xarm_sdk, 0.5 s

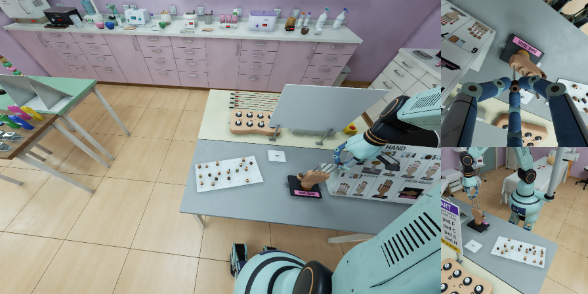R 375 -234 259, 0 0 -100, 2 100 0, 13, tips 0 -14 146, 13 7 146, -12 7 146. Base. Camera 45 216 763, 59 5 -81, 9 -100 0
arm.set_servo_cartesian([374.6, -233.6, 259.4, -179.9, -0.3, 178.6])
arm.set_gripper_position(79)
arm.move_thumb(0.0, -14.3, 146.0)
arm.move_index(13.3, 7.4, 146.0)
arm.move_middle(-12.1, 7.5, 146.0)
base.move(0.0, 0.0, 0.0)

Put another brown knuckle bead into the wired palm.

arm.set_servo_cartesian([375.7, -234.9, 229.2, -179.9, -0.4, 178.5])
arm.set_gripper_position(0)
arm.move_thumb(0.0, -7.1, 142.6)
arm.move_index(3.3, 2.1, 140.5)
arm.move_middle(-2.3, 3.1, 141.0)
base.move(-0.1, 0.1, 0.0)
